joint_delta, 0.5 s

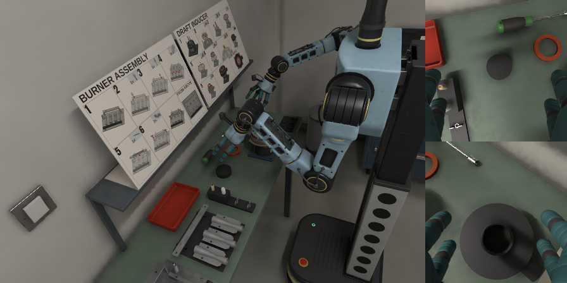R joints 38 69 -59 111 68 -42 90, 507 -231 117, 46 39 -80, 64 -77 0, 94, tips 19 -55 131, 19 55 132, -19 56 132, -19 -55 132. L joints 2 -2 -3 134 4 -106 81, 448 189 185, 49 -12 -87, -24 -97 1, 112, tips 19 66 131, 19 -66 131, -19 -66 131, -19 65 131. Torso joints 781. Base. Camera 44 921 876, 43 -66 -62, -88 -45 -13

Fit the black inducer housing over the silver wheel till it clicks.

R517408463411453440501478t500512499i500488499m500488499r500512499 L498500500501500502500500i500500500m500500500r500500500 T501 B500500500
